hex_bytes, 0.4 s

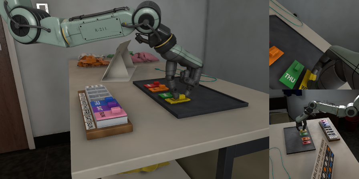R 146 196 598, 0 100 0, 95 0 32, 9, tips 20 37 148, 21 77 150, 8 54 76, -14 51 68. Base. Camera 230, -1 29 96, 100 3 0

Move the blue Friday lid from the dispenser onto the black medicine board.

800800800800800800D617FF79F8007F68338008017ED8828007DB86B800800800
